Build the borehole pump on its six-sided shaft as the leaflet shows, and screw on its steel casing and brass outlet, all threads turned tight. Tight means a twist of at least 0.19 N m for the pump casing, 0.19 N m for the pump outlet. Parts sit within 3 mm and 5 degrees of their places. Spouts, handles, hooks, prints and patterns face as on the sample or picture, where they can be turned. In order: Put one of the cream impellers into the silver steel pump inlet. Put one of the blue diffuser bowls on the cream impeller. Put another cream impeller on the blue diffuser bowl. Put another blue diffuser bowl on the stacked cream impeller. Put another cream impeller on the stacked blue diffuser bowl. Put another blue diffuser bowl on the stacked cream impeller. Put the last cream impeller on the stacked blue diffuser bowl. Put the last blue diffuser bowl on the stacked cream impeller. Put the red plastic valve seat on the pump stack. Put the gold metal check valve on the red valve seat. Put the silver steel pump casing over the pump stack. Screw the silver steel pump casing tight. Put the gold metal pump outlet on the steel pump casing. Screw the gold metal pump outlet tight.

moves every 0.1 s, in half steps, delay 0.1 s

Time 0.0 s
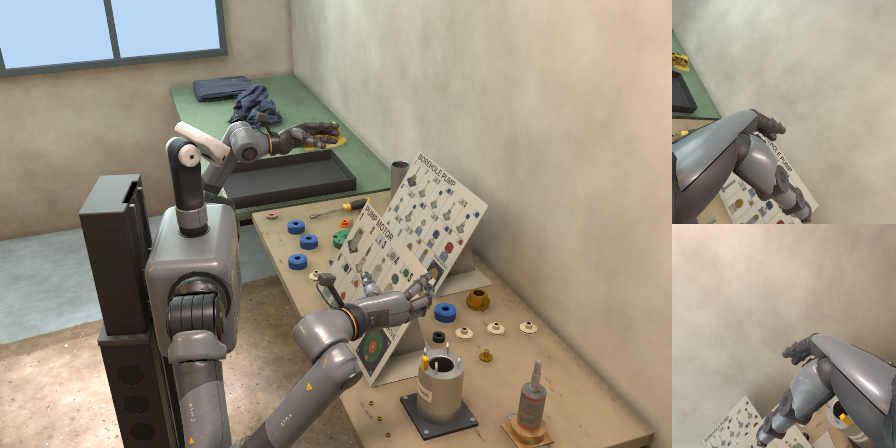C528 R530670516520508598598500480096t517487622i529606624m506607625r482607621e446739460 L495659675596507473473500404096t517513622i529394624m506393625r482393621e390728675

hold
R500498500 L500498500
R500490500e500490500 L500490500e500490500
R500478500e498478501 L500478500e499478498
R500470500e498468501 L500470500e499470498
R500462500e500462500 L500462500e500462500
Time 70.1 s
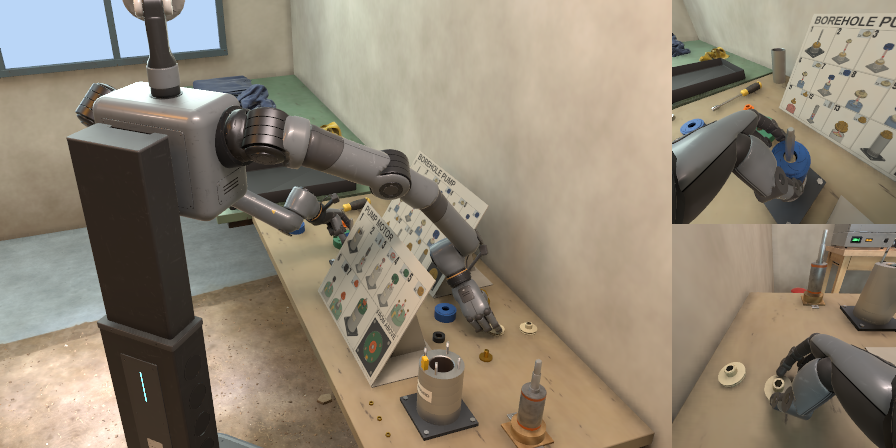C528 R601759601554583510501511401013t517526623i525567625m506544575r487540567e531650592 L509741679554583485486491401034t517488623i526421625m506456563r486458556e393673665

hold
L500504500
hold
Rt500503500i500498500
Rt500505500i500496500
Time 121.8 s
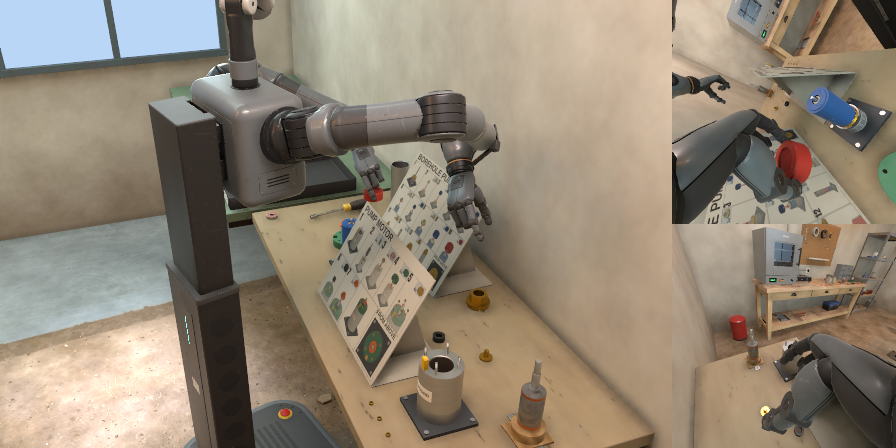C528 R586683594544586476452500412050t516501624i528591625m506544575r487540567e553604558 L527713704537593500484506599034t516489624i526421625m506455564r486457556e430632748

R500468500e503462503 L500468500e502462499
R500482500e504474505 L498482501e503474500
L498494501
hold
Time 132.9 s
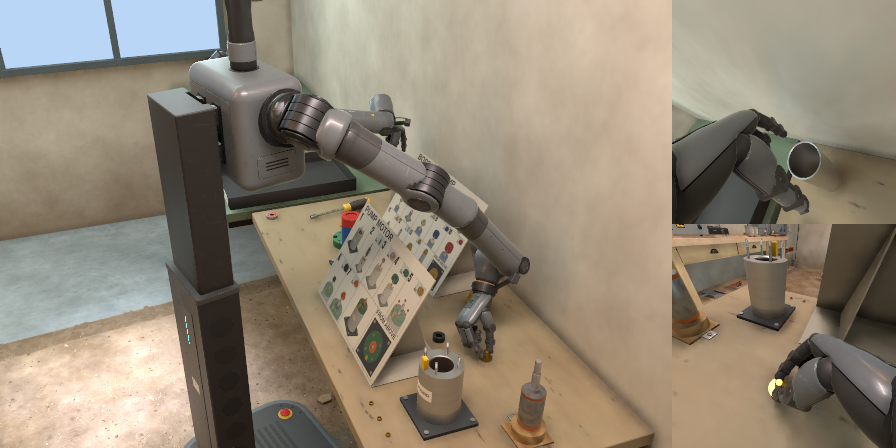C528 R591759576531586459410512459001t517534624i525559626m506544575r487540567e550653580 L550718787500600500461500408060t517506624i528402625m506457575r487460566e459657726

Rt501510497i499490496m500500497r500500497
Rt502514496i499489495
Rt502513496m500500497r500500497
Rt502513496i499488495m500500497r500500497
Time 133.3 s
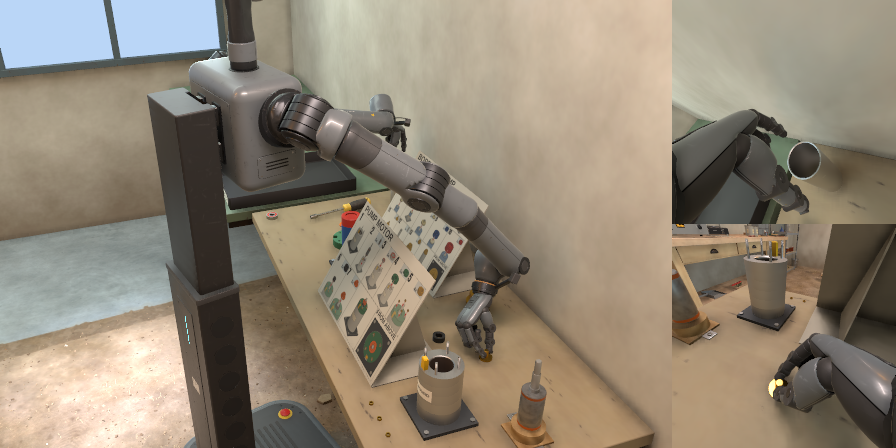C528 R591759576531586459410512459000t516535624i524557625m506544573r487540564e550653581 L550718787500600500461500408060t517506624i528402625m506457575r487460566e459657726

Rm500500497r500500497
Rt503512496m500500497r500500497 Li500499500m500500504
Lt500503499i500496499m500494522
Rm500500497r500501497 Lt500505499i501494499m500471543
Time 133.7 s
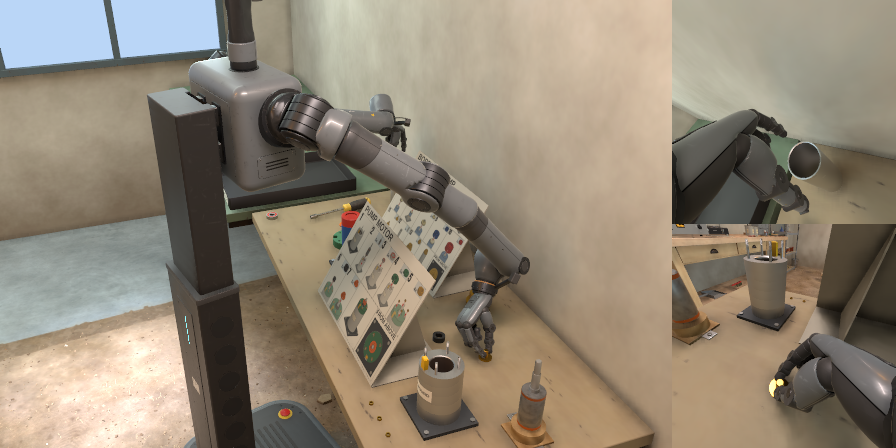C528 R591759576531586459410512459000t515536623i524557625m506544569r487540560e550653580 L550718787500600500461500408060t517506624i528401625m506457578r487460566e459657726

Lt500506499i501493499m500448542
Rm500500497r500501498 Lt500505499m500446524
Lm500464505
Rm500501498r500501499
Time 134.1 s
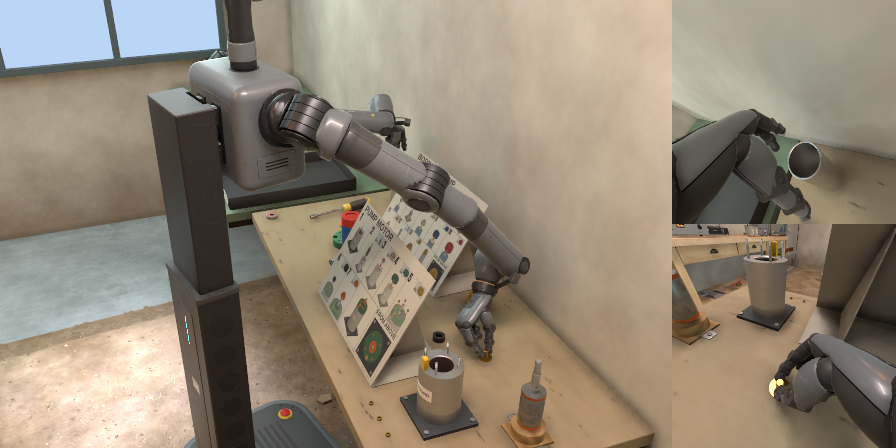C528 R591759576531586459410512459000t515536623i524557625m506544566r487541558e550653580 L550718787500600500461500408093t516512622i529395624m506409625r487460566e459657726

Lm500494499
R500498500 Lt500497501i500503501m500504500
R500486500 L506506501t500492502i499508501m500510501
R500472503 L513512503t500489501i499511500m500513500
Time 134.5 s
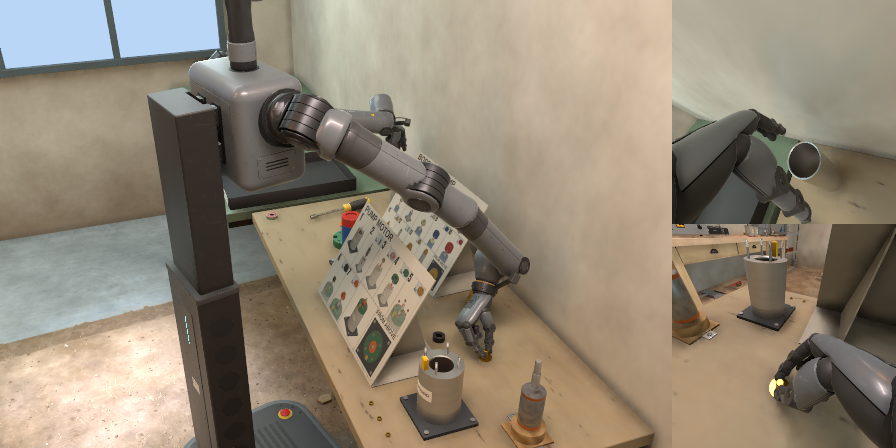C528 R591759576531586459410512459000t515536623i524557625m506545564r487542557e550652580 L550718787500600500461500408096t516513622i529396624m506395624r487460566e459657726

R498450510500496500500 L514516501t500492501i499508499m500505500
R491430520500490500500 L511518501t500495500m500505500
R482420538500480500500t504512497m500500499r500501500 L508518504502500499500t500496500
R475420554498472501500 L507522502t500496500
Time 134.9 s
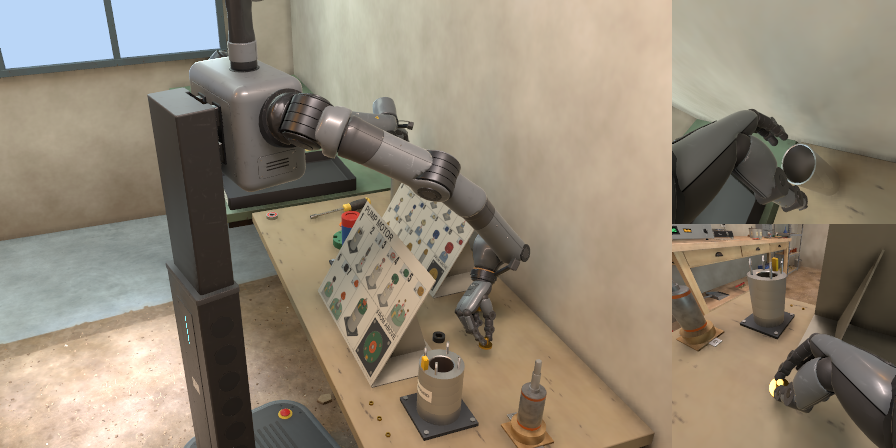C528 R590747579534586461413513453000t515536623i524557625m506545564r486542557e556637573 L553722788500600500461500408077t517501624i528408625m506407625r487460566e465656722

R472418564498470501500 L504522502t500492501i500503501m500504500r500500498
R472420564500468500500 L503522500t500499500i500500501m500500499r500500501
R474420563500468500500 L503520500t500501500i500499500m500499500r500500501
R474420563498470501500 L503516500
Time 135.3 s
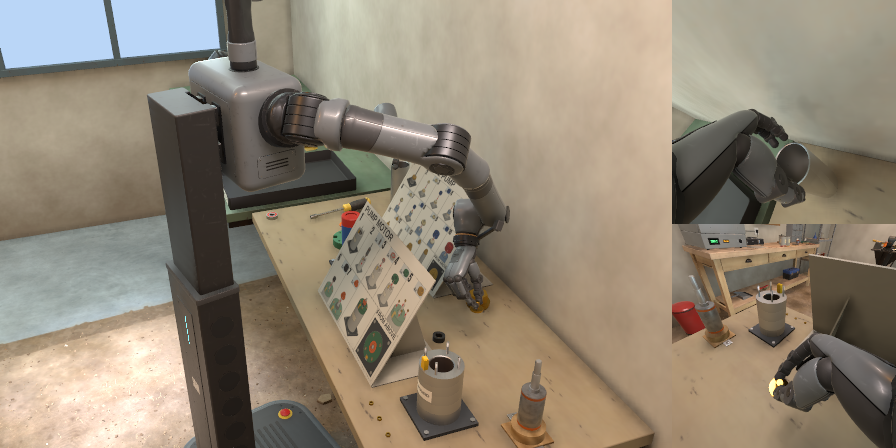C528 R585731591541586469425513436000t516536624i524557625m506545563r486543557e559626572 L554726788500600500461500408069t517496624i528409625m506410624r487460566e469655720

R474420563498470501500 L500514500
R474422563498468501500 L500510500
R472420564500468500500 L498504501
R474420563500470500500
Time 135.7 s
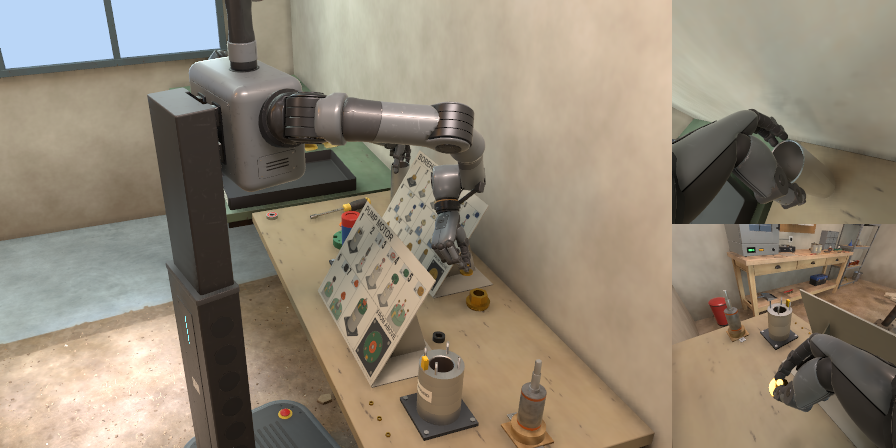C528 R579711607548586481445513417000t516536624i524557625m506545563r486543557e560612575 L554729788500600500461500408073t517498624i528408625m506408625r487460567e472654717

R474420563500468500500e500454526
R474422563498468501500
R476426559498470501500t505513496
R479432553500474500500
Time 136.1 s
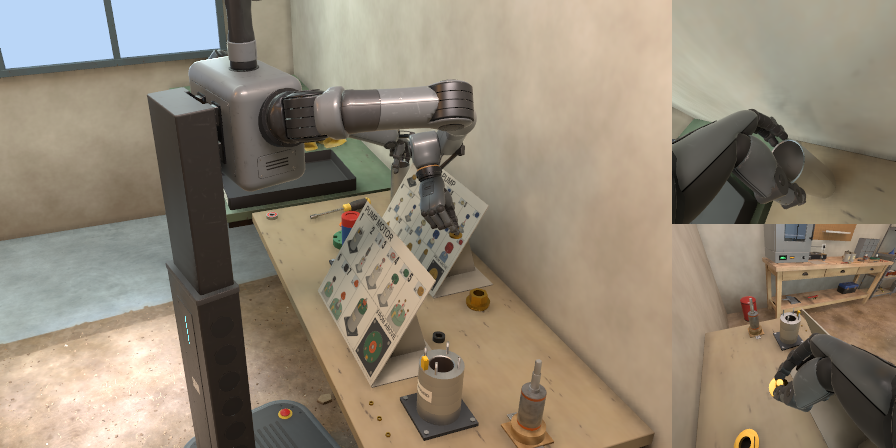C528 R573695619551586492464513407000t516536624i524557625m506545563r486543557e560605579 L554729788500600500461500408073t517498624i528408625m506408625r487460567e473654717

R485448541500480500500
R490466526500486500500
R496484511
hold
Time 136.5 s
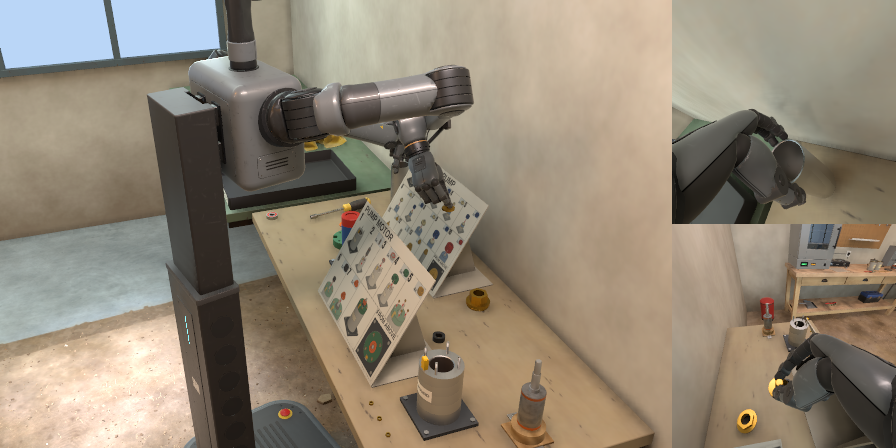C528 R570683629551586500480512403000t517536624i524557625m506545563r486543557e560599582 L554730788500600500461500408073t517498624i528408625m506408625r487460567e473654717

R500500500
hold
Lt500499500i500502500m500503500
L499502498t500493500i499508500m500508500
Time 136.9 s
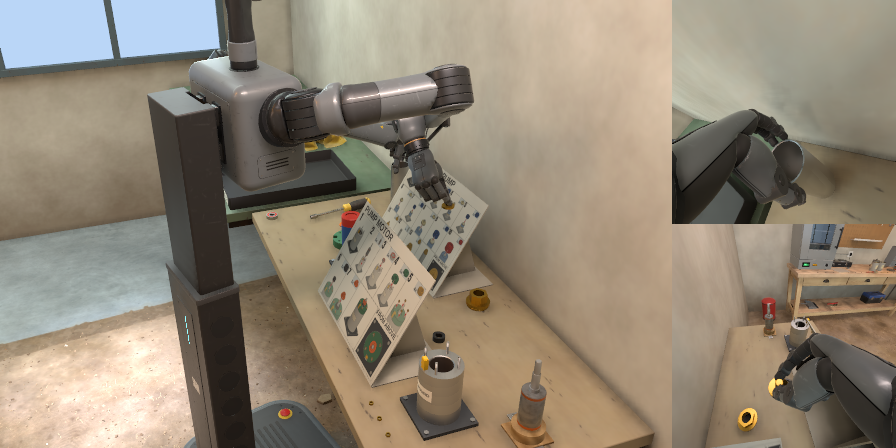C528 R570683629551586500480512403000t517536624i524557625m506545563r486543557e559599582 L554730788500600500461500408073t517498624i528408625m506408625r487460567e473654717

L500502497t500499500i500501500m500501500
Lt500492500i500503500m500503500r500500498
Lt500498500i500504500m500504500r500500499
Lt500497500i500504500r500500501
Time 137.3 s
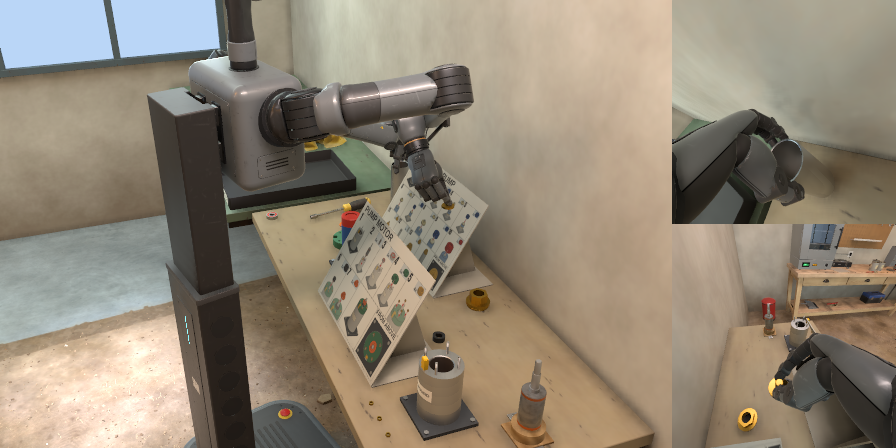C528 R570683629552586500480512403000t517536624i524557625m506545563r486543557e559599582 L554730788500600500461500408063t517492624i527413625m506413625r487460566e473654717

Lt500502500i500504500m500504500r500500501
Lt500494500i500502500
Lt501485499i500506500m500506499r500500497
L499500498t501478497i499509499m500509498
L499498498r500500497
L500488500t501478497i499512499m500512498r500500497
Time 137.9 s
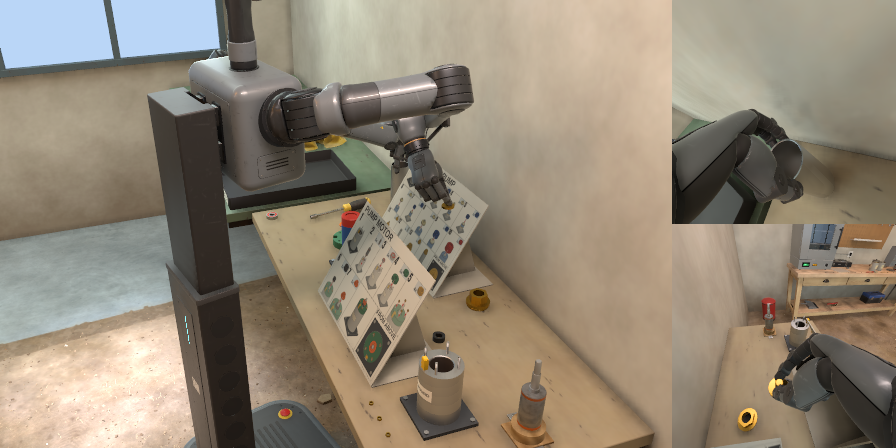C528 R570683629552586500480512403000t517536624i524557625m506545563r486543557e560599582 L554730788500600500461500408058t517490624i527416625m506416625r487460565e473654717

L497474500r500500497
L486452493t502479498r500500497
L468436483t502480498i499511499r500500497
L442434467e398542530
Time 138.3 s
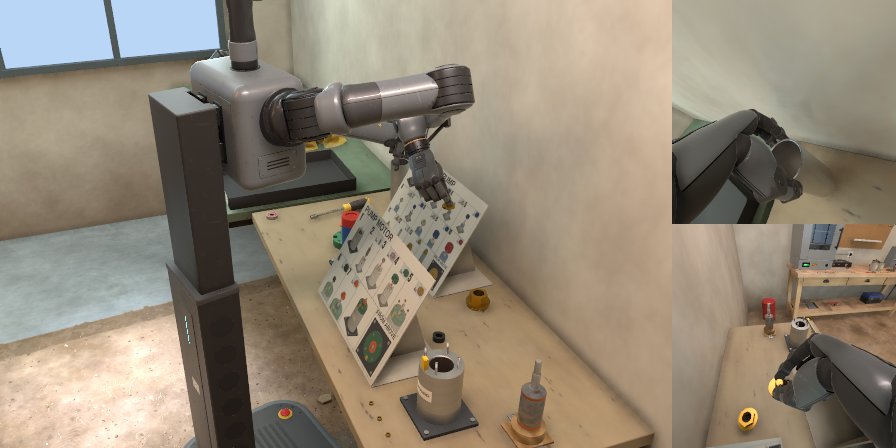C528 R570683630551586500480512403000t517536624i524557625m506545563r486543557e560599582 L553726787500600500461500408057t516490624i527416625m506416625r487460561e465657721

L419444455t502481498i499510499m500510498r500499497e386546519
L411452452500498500500e386536513
L411456452t501482498i499509499e395524508
L411460449m500509498r500499499e402518500
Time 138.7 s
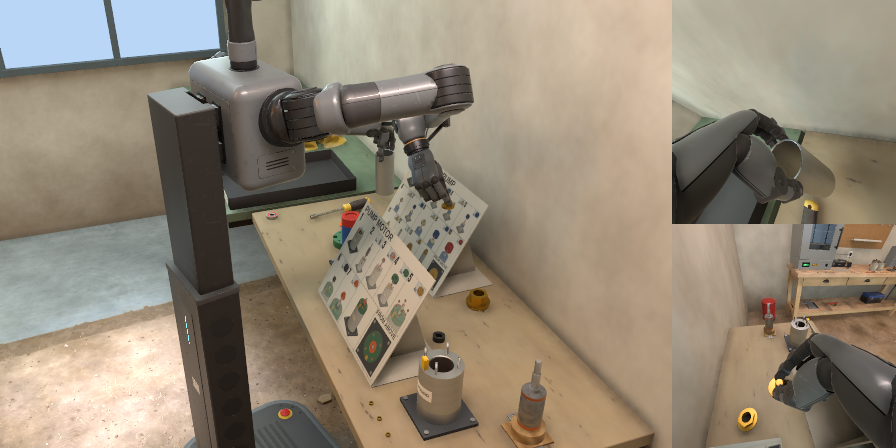C528 R570683629551586500480512403000t517536624i524557625m506545563r486543557e559599582 L537714779501600501462501407057t517490624i527417625m506416625r487459557e441666726

L413460447e407512497
L415460451498498501500i499509500r500499499e415506495
L422464455e423500491
Rt503513496 L441472466e443498490
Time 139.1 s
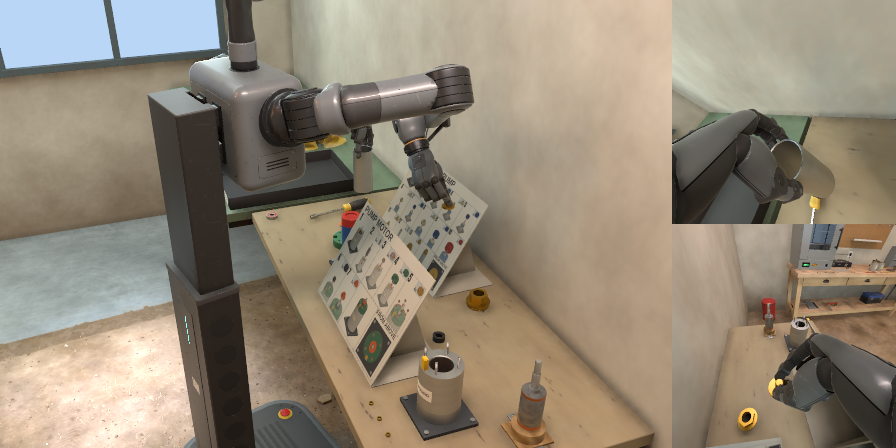C528 R570683630551586500480512403000t517536624i524557625m506545563r486543557e559599582 L518707768501600501463501407057t517490624i527416624m506416625r486458556e420669725

L461480478t501481498e464498494
L481488490t502480498m500510498e483498498
L496494495i499510499e496498501
hold
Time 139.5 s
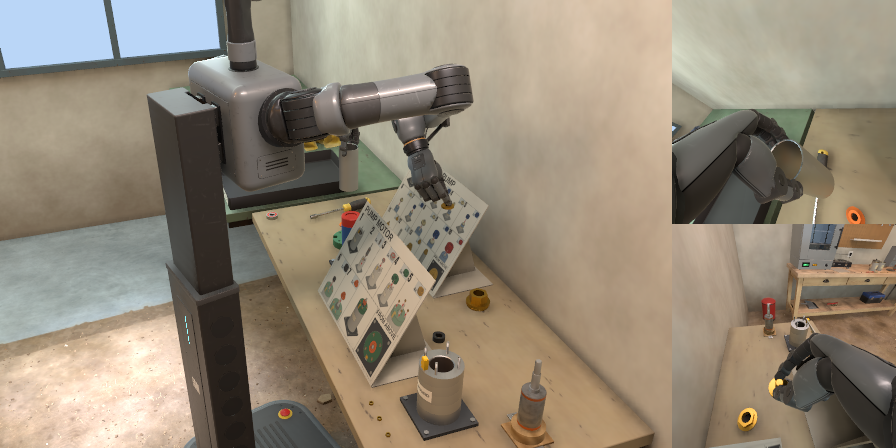C528 R570683629552586500480512403000t517536624i524557625m506545563r486543557e559599582 L509703763501600500463501407057t516490624i527416625m506416625r486457556e410668724

hold
hold
B494500508
B483500524
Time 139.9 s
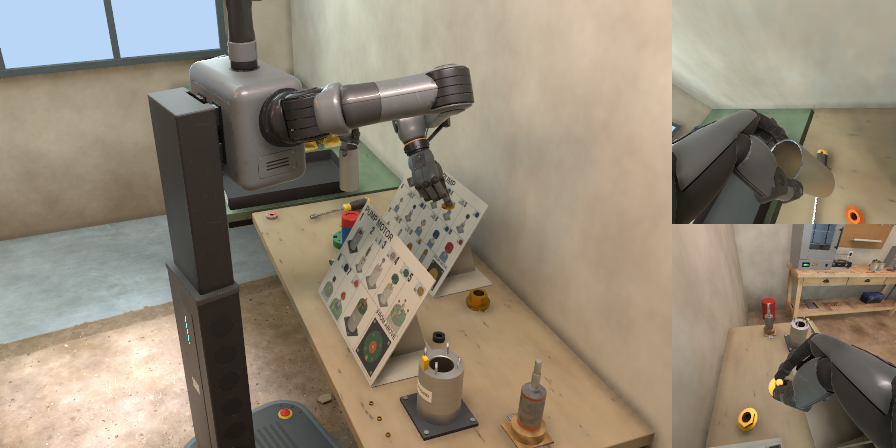C528 R570683630551586500480512403000t517536624i524557625m506545563r486543557e559599582 L509703763500600500463500407057t517490624i527417625m506417625r486457556e411668724

L493494498 B471499543
R487492497 L485490497 B461498558
L482490497 B456497565
B455497564
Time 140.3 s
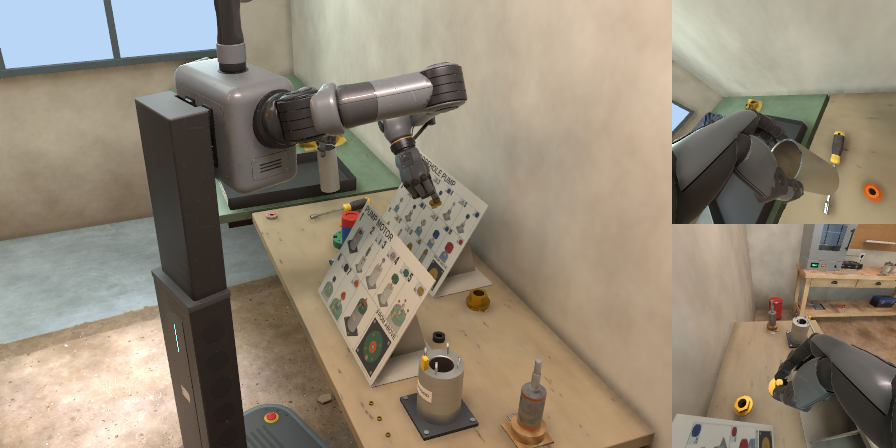C528 R560684638551586506491512401000t517536624i524557625m506545563r486543557e553599589 L484703763500600500474500404057t517490624i527417625m506417625r486457556e390668713

B458497558
R507504496 Lt500481498i500509500 B465498547
B476499532
B488500514
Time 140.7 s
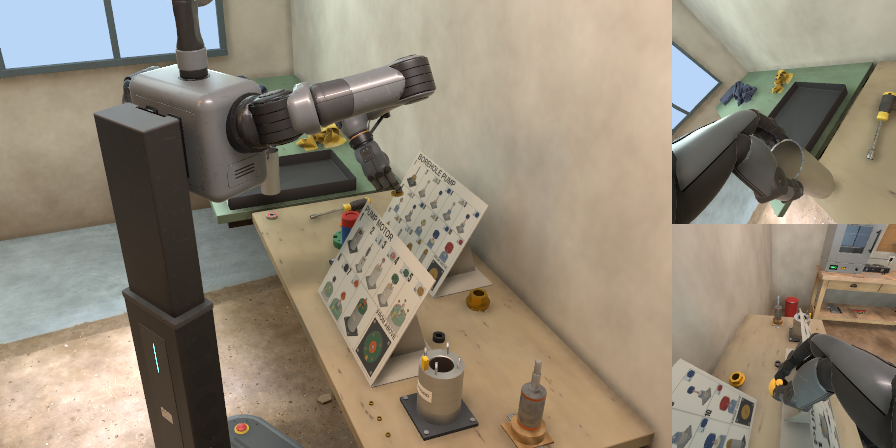C528 R537682647550585516509512401000t517536624i524557625m506545563r486543557e542599599 L440703757501600500492500400057t517490624i527417625m506417624r486457556e358668691

R508504501 L510498502t502479498i500510499
hold
hold
hold
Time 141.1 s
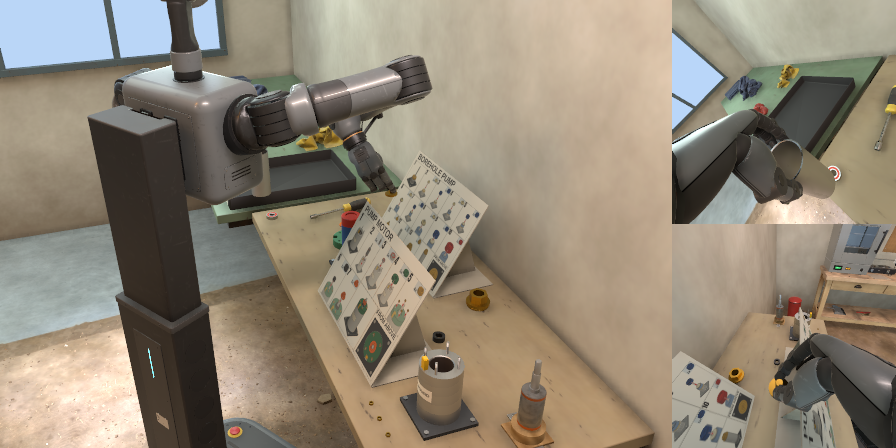C528 R536683648549586516512512401000t517536624i524557625m506545563r486543557e540599599 L436703755500600500494500400057t516490624i527417625m506417624r486457556e355668687

hold
hold
hold
hold
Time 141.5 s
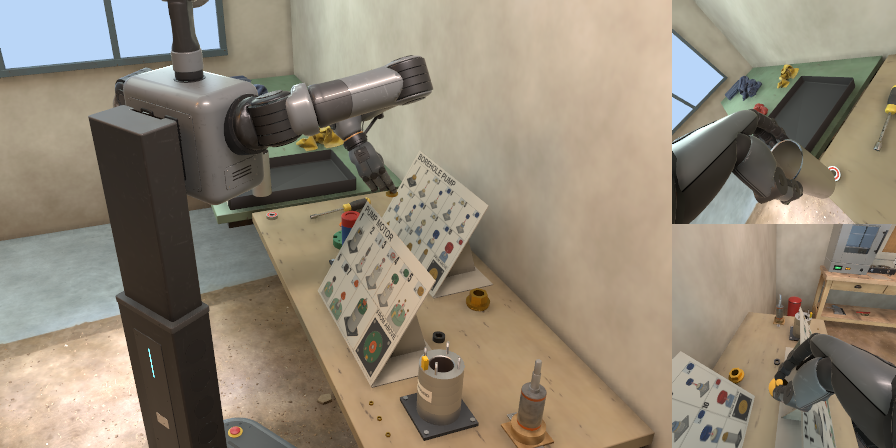C528 R535683648549586517512512401000t517536624i524557625m506545563r486543557e540599599 L435703755500600500494500400057t516490624i527417625m506417624r486457556e354668687

hold
R495498512 L500494497
R483498527
R472498551
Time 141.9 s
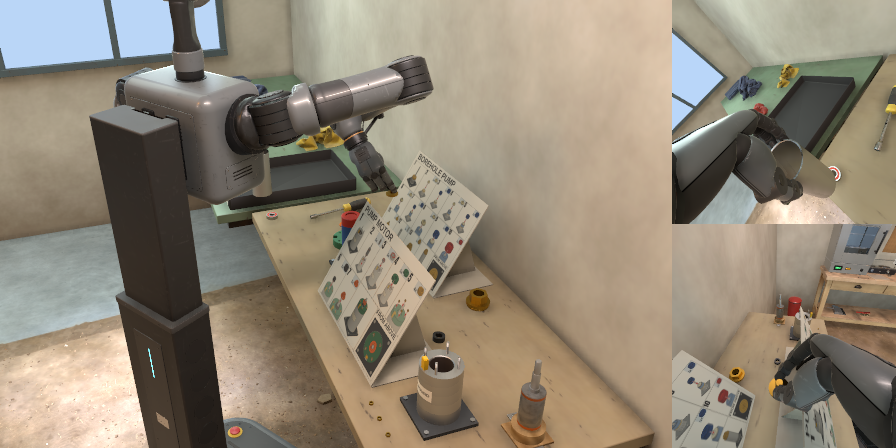C528 R535683649549586517512512401000t517536624i524557625m506545563r486543557e540599601 L436703755500600500494500400057t516490624i527417625m506417624r486457556e354668687

R465500570
R457510580
R449522576
R441540561
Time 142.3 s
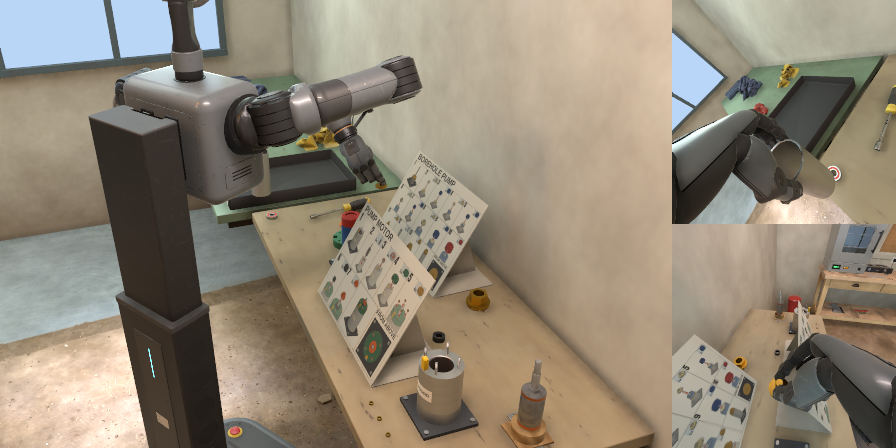C528 R527684663549586516512512401000t517536624i524557625m506545563r486543557e535603615 L435703755500600500494500400057t516490624i527417625m506417624r486457556e354668687

R439554545
R438566525
R441574513
R445574506
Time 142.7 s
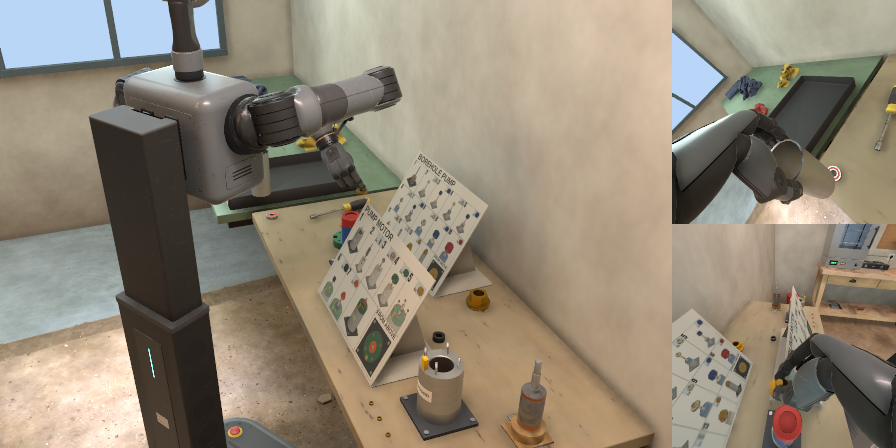C528 R513698675549586516511512401000t517536624i524557625m506545563r486543557e523616631 L435703755500600500494500400057t516490624i527417625m506417624r486457556e354668687

R450568502
R464548501
R477528501
R489514499
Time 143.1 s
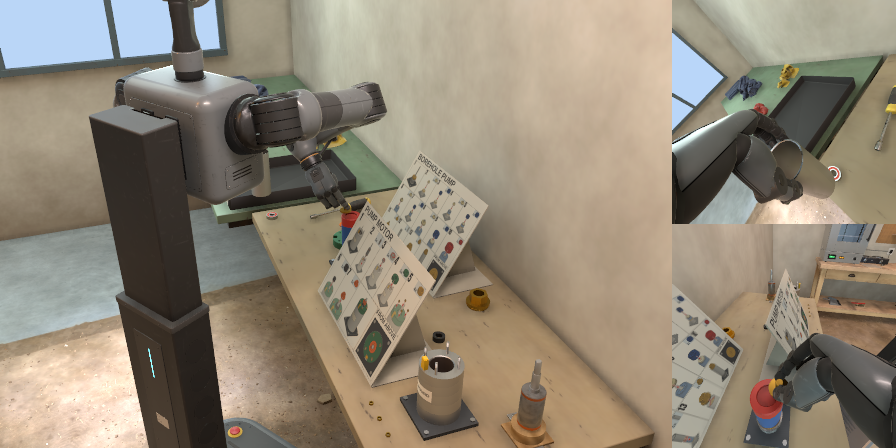C528 R504710676549586516511512401000t517536624i524557625m506545563r486543557e518624635 L435703755500600500494500400057t516490624i527417625m506417624r486457556e354668687

R496504498
R499500498
hold
hold
Lt503480498
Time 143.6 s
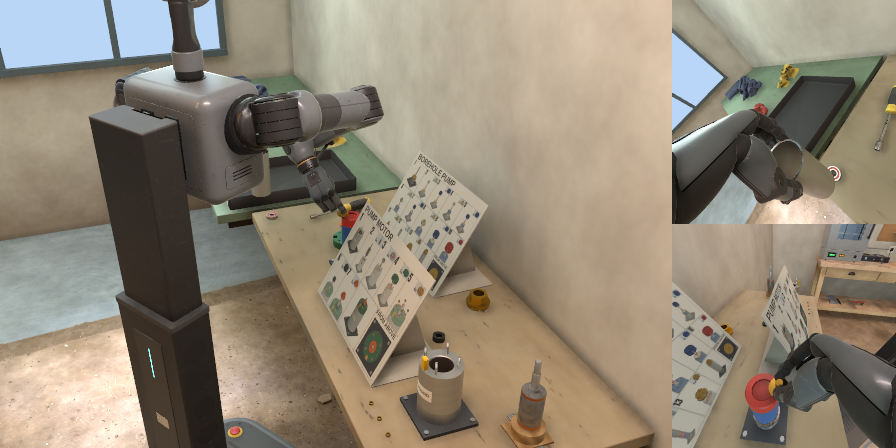C528 R502712676549586516512512401000t517536624i524557625m506545563r486543557e517625636 L435703755500600500494500400057t516490624i527417625m506417624r486457556e354668687

hold
R499498496
R501498494
Lt501478497
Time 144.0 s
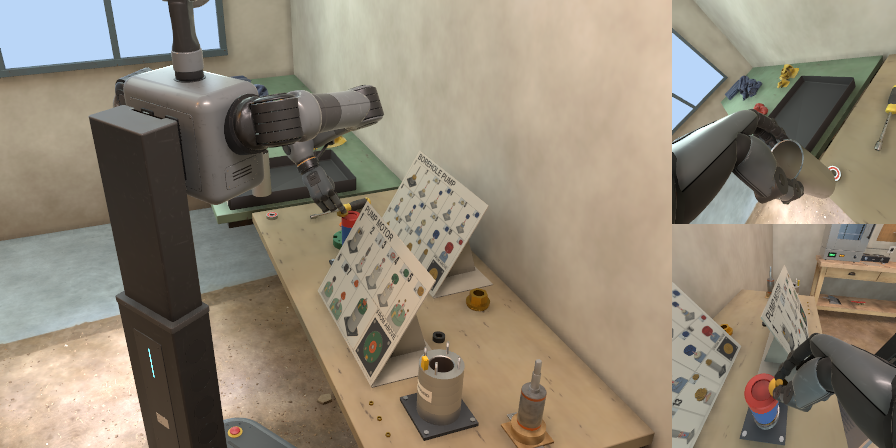C528 R502712676549586516512512401000t517536624i524557625m506545563r486543557e517625635 L435703755500600500494500400057t517491624i527417625m506417624r486457556e354668687

Lm500511498
hold
Lm500510498
R506498501 Lt501480497
R517496504504500502500
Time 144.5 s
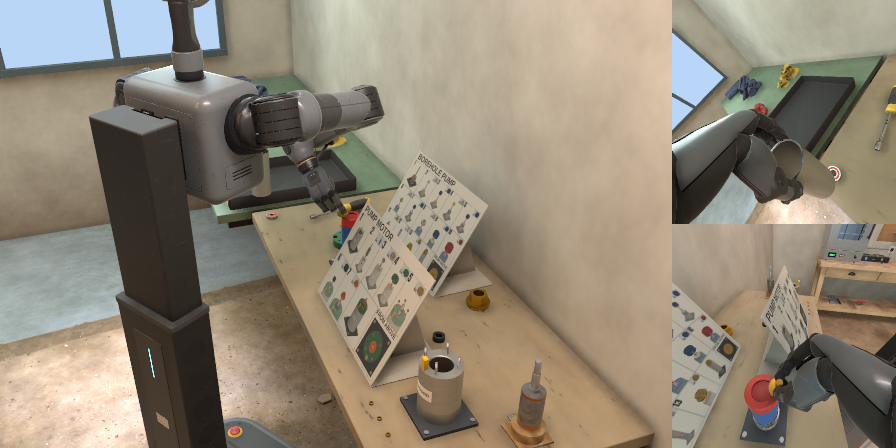C528 R502712676549586516512512401000t517536624i524557625m506545563r486543557e517625635 L435703755500600500494500400057t517490624i527417625m506417624r486457556e354668687

R526498507505500503500 Lt501481498i500509499
R530502509507500505500
R525508508505500503500 Lt502482499m500509499
R513512503
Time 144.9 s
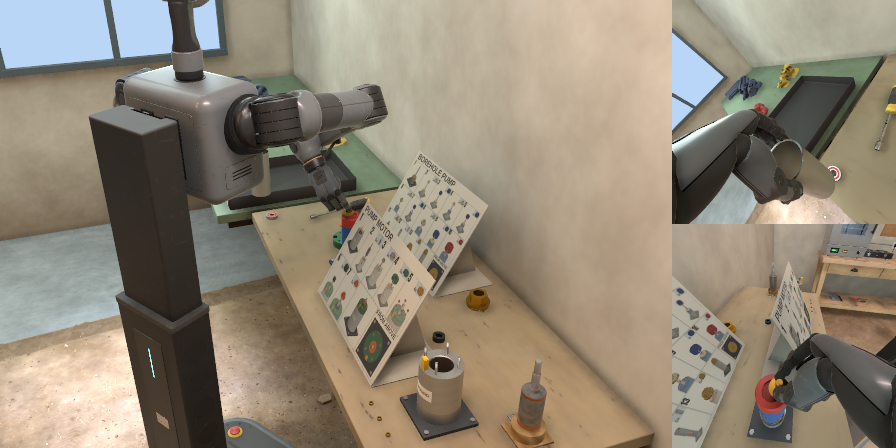C528 R507712678547586519511516402000t517536624i524557625m506545563r486543557e520624633 L435703755500600500494500400057t517490623i527417625m506417624r486457556e354668687

R502512499 Li500508500
R499512498 Lt501480498i500509500
R499508498 Lt501478497i500510499m500510498
Lt501478497i500511499m500511498
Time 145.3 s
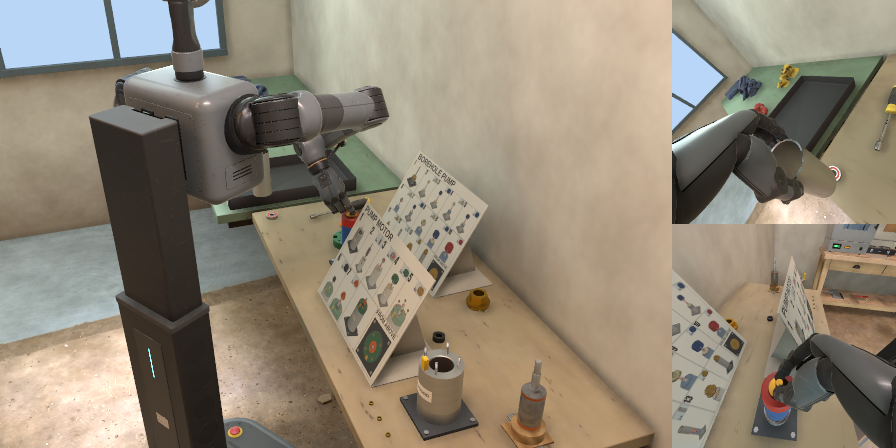C528 R509715678546586520511517402000t517536624i524557625m506545563r486543557e519625633 L435703755500600500494500400057t517490624i527416625m506416625r486457556e354668687

hold
hold
Rt501507498i499494498 L500494500t501480497i500510499
Rt500501500i500499500
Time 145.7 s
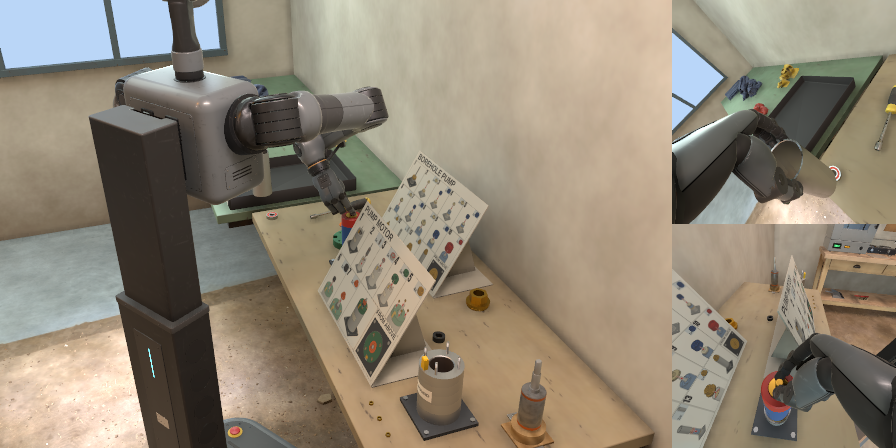C528 R509715678546586520511517402000t517536624i524557625m506545563r486543557e519626633 L435703755500600500494500400057t517490624i527416625m506416625r486457556e354668687

Rt500499500i500501500
R497500497t500498500i500501500 Lt502481498i500509499m500510498
R493486495t500498500i500502500 Lt502482498m500509498
R486468493t500498500i500503500 L502494496500502500500t501483499i500508500
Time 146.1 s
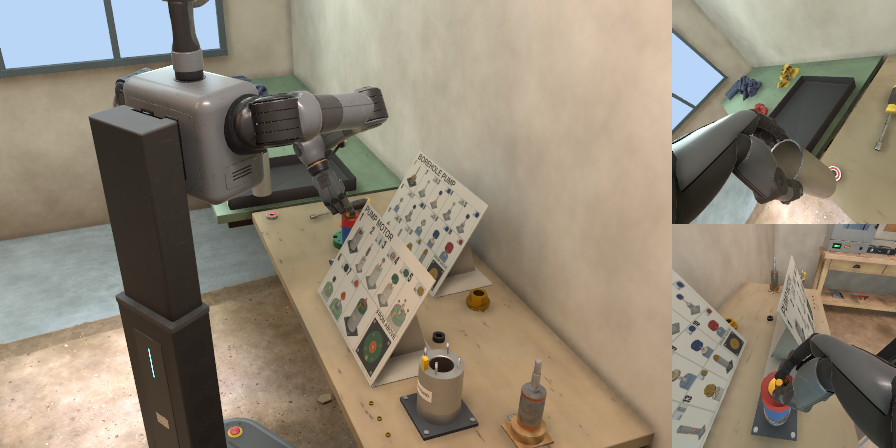C528 R509715678546586520511517402002t516534624i525559625m506545563r486543557e519626633 L435702755500600500494500400057t516490624i527417625m506417625r486457556e354668687

R483446496500496500500t501492500i501508500m500499504r500498504 L509490485500504500500t501484499i500508500m500508499
R486430501498492501500t500487500i501513500m500498507r500498506 L520486473500508500500i500508500
R510418518494484502500t500484500i501516500m500498507r500498507 L537480454500516500500t501480498i500509499m500510498
R537418532491476505500t500483499i502517500m500500506r500499505 L552474437500524500500t501478497i500510499m500511498
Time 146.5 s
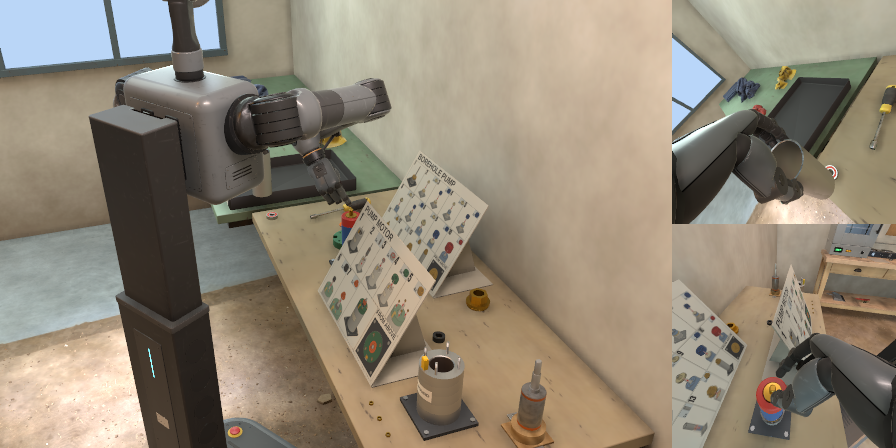C528 R506704678545587521514516402013t517526624i525567625m506544567r487541560e521619633 L437702753500600500491500400058t517491624i527416625m506416625r486457556e355669687

R559434521488470505500t501482499i502517500m500501505r500499504 L561470426500526500500i500511499
R574458499487466506500t500486500i501513500 L564468424500528500500i500510499
R580488468488468505500t500491500 L566468423500528500500t502479498i500510499e523502512
R582510445488470505500m500500501 L565468421500528500500t502481498i500509499m500510498e530500514
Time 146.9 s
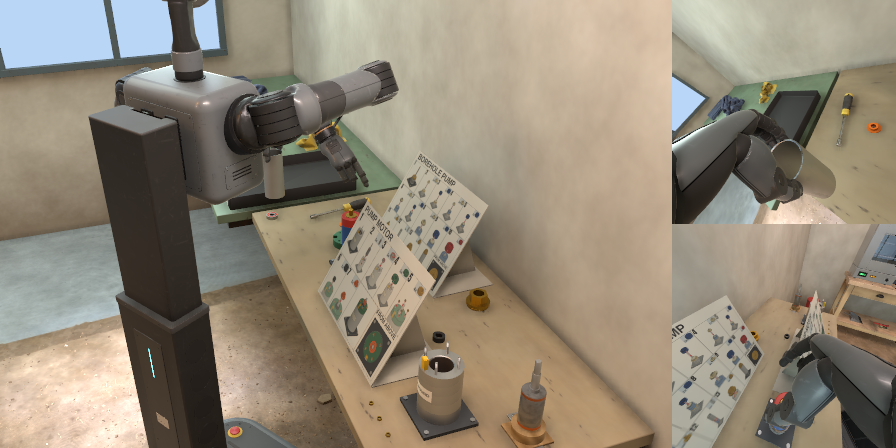C528 R517690682537590523535509407045t517505624i527589625m506544574r487540566e526608628 L450696738500600500472500404057t516490624i527417625m506417625r486457556e358670688

R582522435488470505500 L563468422500528500500e536504512
R580526434491472505500 L561468424500528500500t501482498m500509498e541506513
R580528434491472505500 L563468422499528498500e547504513
R580526434488472505500 L564468424499530498500
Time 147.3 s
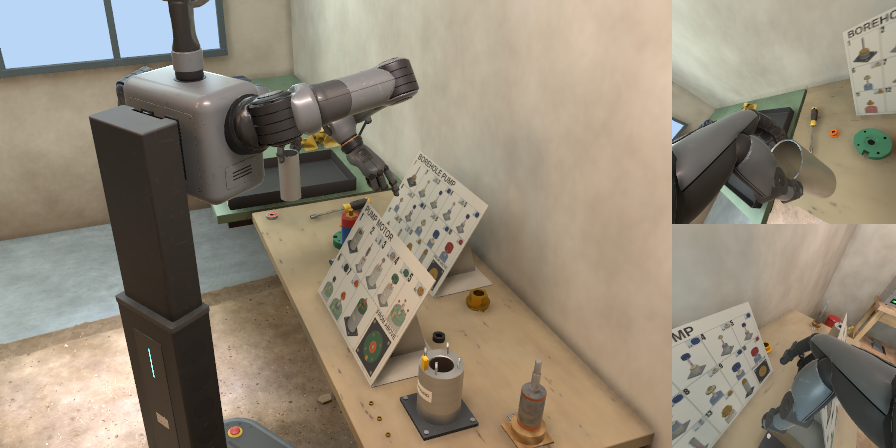C528 R537695667527594523558503418050t517501624i528591625m506544575r487540566e537603609 L466689719500600501450501414057t517490624i527417625m506417625r486457556e369671691

R579526432488472505500 L564468424500530500500i500508500
R579528432490472503500 L563468422500528500500i500508500
R580528434490472503500 L561468424499528498500t501483499i500508500
R579526432488472505500 L561468424499528498500t501481498i500509499
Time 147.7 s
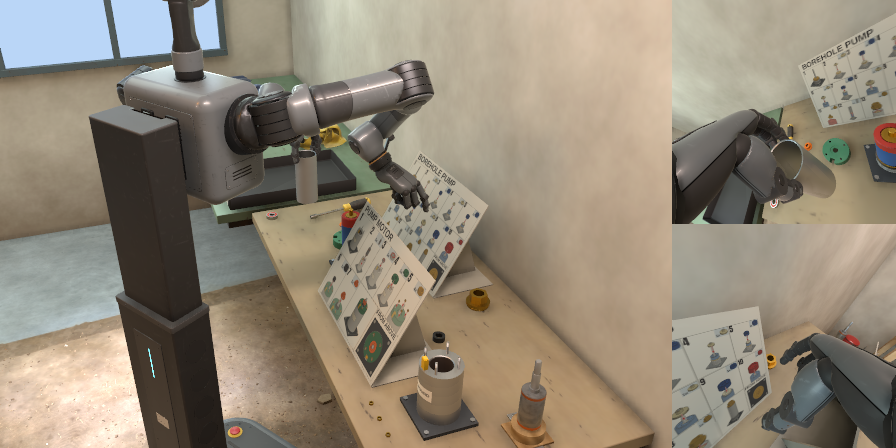C528 R553701655520596520572499431050t517501624i528591625m506544575r487540566e541601598 L479684704500600501434501425057t517490624i527416625m506416625r486457556e379671693

R580526434489472506500 L560470428500526500500t502480498i500510499m500510498
R579526435491472505500e504492442 L553472436498524501500t502478497i500510499m500511498e560490507
R579528435490472503500 L537478454497518500500i500510499
R579530438490470503500 L521486472499510498500i500510499
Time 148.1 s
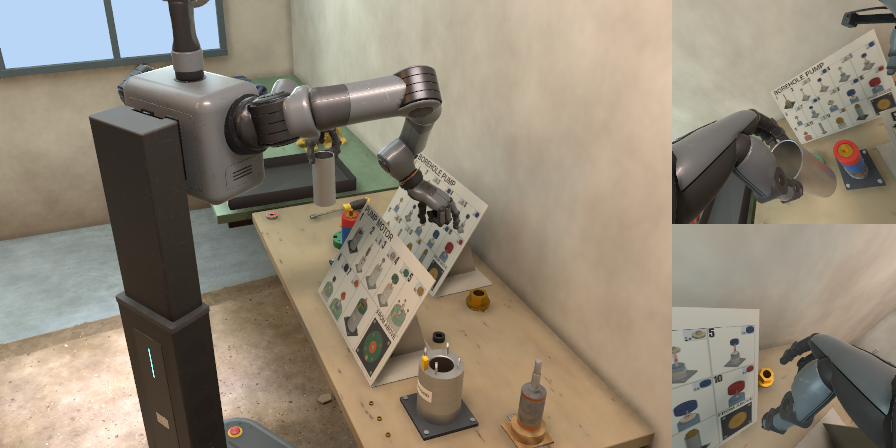C528 R570707640512598516586498448050t517501624i528591625m506544575r487540566e543600583 L492678688500600500420500440057t517490624i527417625m506417625r486457556e393670694

R573544447488468505500 L510492487t501480498
R566562461488468505500 L503492495500502500500t501481498i500509500m500510498
R554580481488468505500 L500494500500502500500t501482498
R540592498489470506500 L500496500m500509498
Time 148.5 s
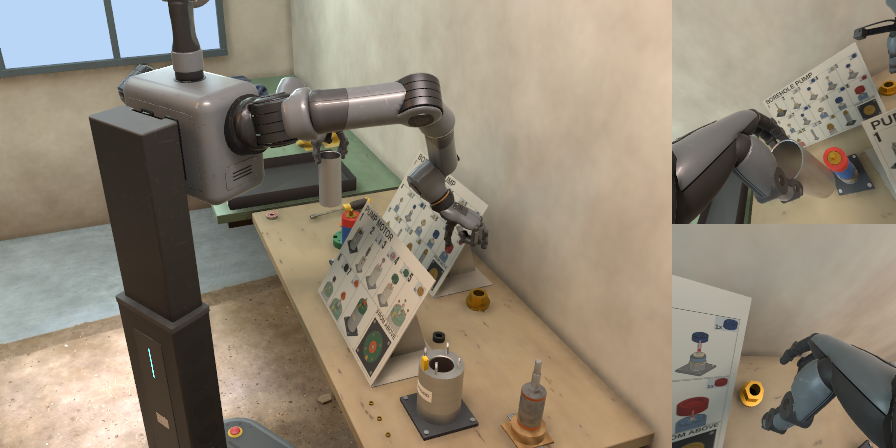C528 R589720628505600508596497473050t517501624i528591625m506544575r487540566e544606579 L495677684500600500417500444057t517490624i527416625m506416625r486457556e397669694

R530594509491472505500 Li500509499
R526588512493476504500 Lt501481498i500510499m500510498
R516564510496482501500
R508538506497488500500
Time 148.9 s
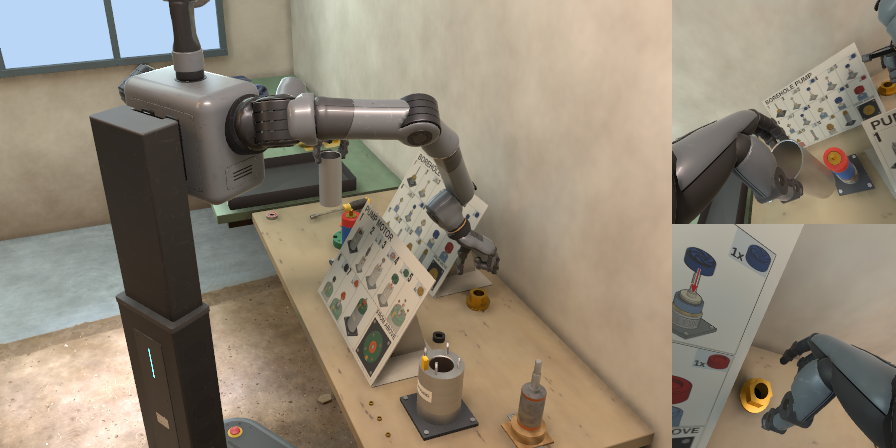C528 R595738629500600501600500492050t517501624i528591625m506544575r487540566e544618586 L495677685500600500417500444057t517490624i527416625m506416625r486457556e397669694

R501520504
R500508503
R498502501500500500500
hold
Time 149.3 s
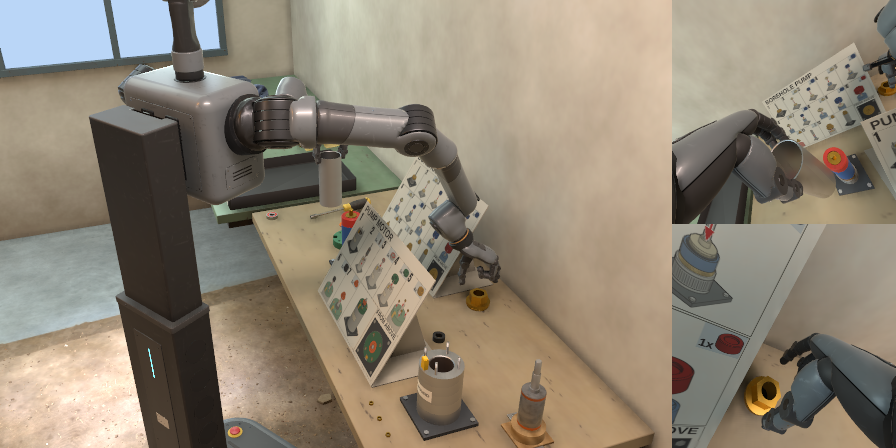C528 R597744630500600500600500497050t517501624i528591625m506544575r487540566e543623589 L495677684500600500417500444057t516490624i527416625m506416625r486457556e397669694

hold
Lt501482498i500509499
hold
hold
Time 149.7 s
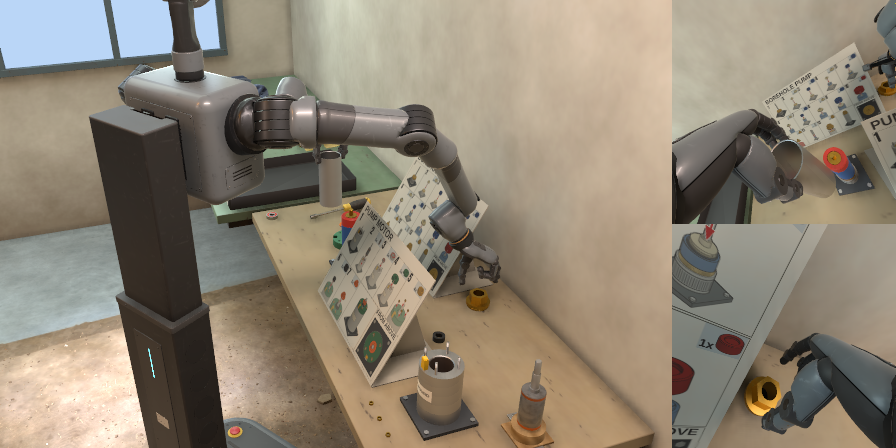C528 R597744630500600500600500497050t517501624i528591625m506544575r487540566e543623589 L495677684500600500417500444057t516490624i527416625m506416625r486457556e397669694

hold
hold
R498500501
Lt501483499i500508500m499509499
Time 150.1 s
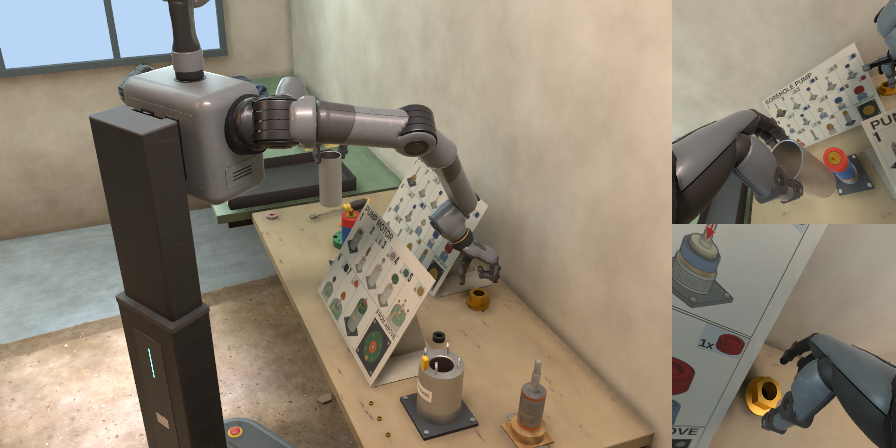C528 R597744630500600500600500497050t517501624i528591625m506544575r487540566e543623589 L495677684500600500417500444057t516490624i527416624m506416625r486457556e397669694

Li500508500
hold
Lt502479498i500510500m499511498
L500494497t502478497i500511499
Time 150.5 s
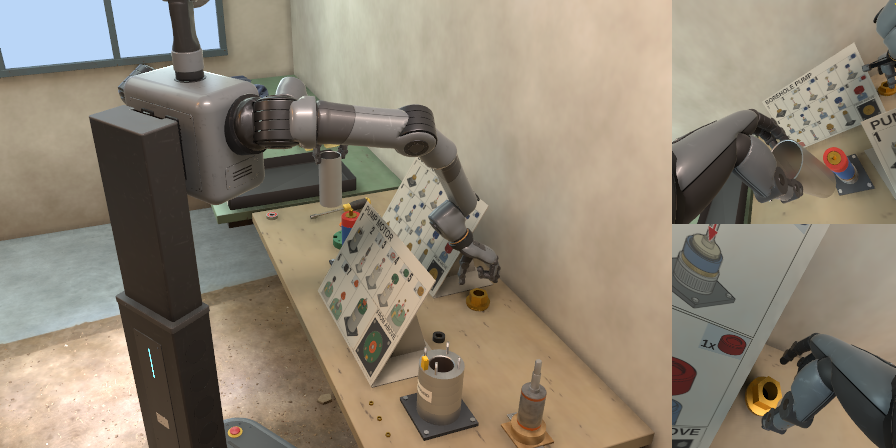C528 R596744630500600500600500497050t517501624i528591625m506544575r487540566e543623589 L495677684500600500417500444058t516490624i527416625m506416625r486457556e397669694

L514496491i500511499
L530496483502500499500i500511499
L548496476
L558498473
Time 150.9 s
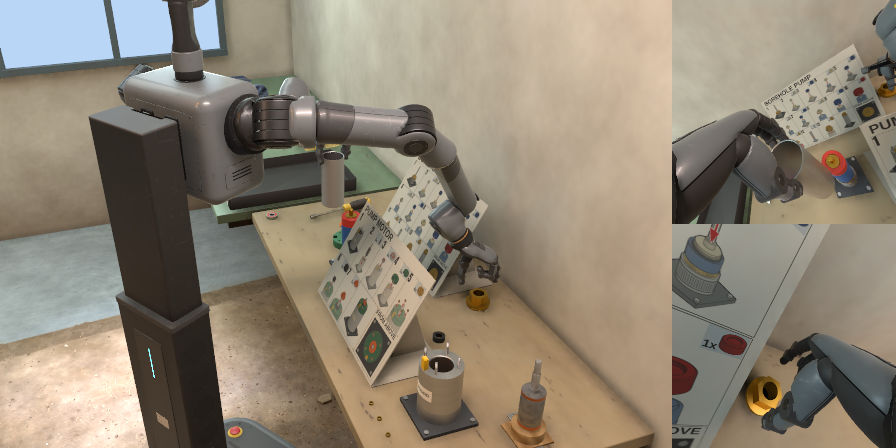C528 R596744630500600500600500497050t517501624i528591625m506544575r487540566e543623589 L500677682500600500417501444057t517490624i527416625m506416625r486457556e403669693

L551504477502500499500
L533512483
L514520491t502480497i500510499
L500522497
